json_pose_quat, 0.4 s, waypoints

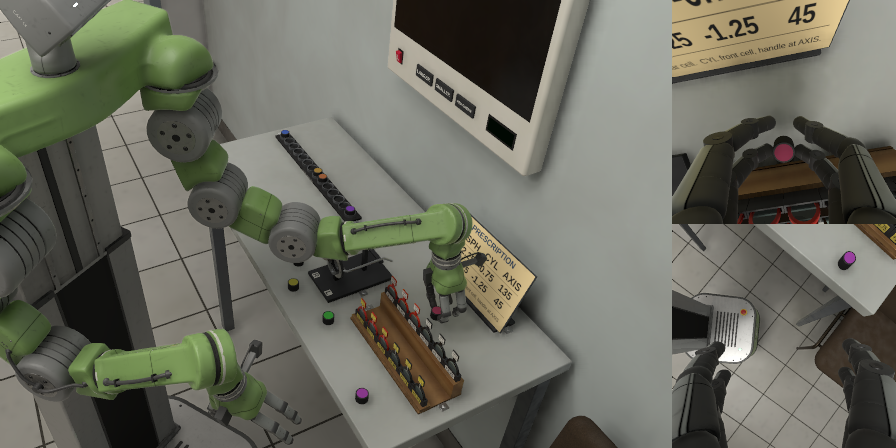R 384 -41 105, 4 31 -95, 99 12 8, 126, tips 18 -74 147, 18 74 147, -18 74 147, -18 -74 147. L 563 421 61, 9 9 -99, 72 -69 0, 19, tips 18 17 146, 18 -17 146, -18 -20 147, -18 20 147. Base. Camera 812 -545 1100, -37 67 -64, 86 50 3
{"right": {"position": [0.384, -0.041, 0.105], "rotation": [0.087, -0.650, -0.743, -0.133], "gripper": 0.126, "thumb": [0.018, -0.074, 0.147], "index": [0.018, 0.074, 0.147], "middle": [-0.018, 0.074, 0.147], "ring": [-0.018, -0.074, 0.147]}, "left": {"position": [0.563, 0.421, 0.061], "rotation": [0.026, -0.918, -0.390, -0.058], "gripper": 0.019, "thumb": [0.018, 0.017, 0.146], "index": [0.018, -0.017, 0.146], "middle": [-0.018, -0.020, 0.147], "ring": [-0.018, 0.020, 0.147]}, "base": [0.000, 0.000, 0.000]}

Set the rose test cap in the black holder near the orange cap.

{"right": {"rotation": [0.086, -0.650, -0.743, -0.134]}, "left": {"position": [0.504, 0.482, 0.082], "rotation": [0.028, -0.899, -0.432, -0.058], "gripper": 0.020, "thumb": [0.018, 0.018, 0.146], "index": [0.018, -0.018, 0.146], "middle": [-0.018, -0.017, 0.147], "ring": [-0.018, 0.016, 0.147]}}
